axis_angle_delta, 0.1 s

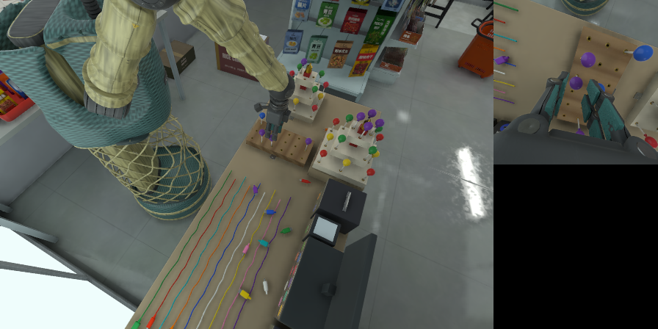R 633 -258 955, 0 -1 -100, 52 85 0, 35. Base. Camera 456 -845 1704, 6 51 -86, 100 -9 2

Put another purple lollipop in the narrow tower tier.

position: 0.1 0.0 -0.5
base: 0.0 0.0 0.0
